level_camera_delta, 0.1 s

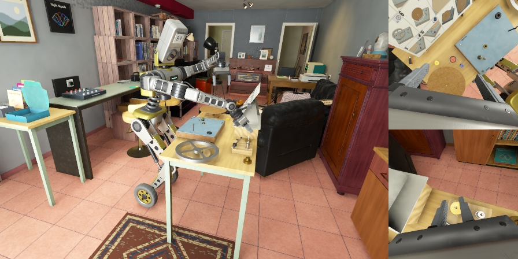R 342 464 1175, 66 74 13, 19 0 -98, 28. L 219 273 1637, 7 97 -25, -96 0 -28, 110. Base. Camera 581, 1 37 93, 100 -2 0

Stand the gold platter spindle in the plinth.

R500509500 L500500500 B500500500
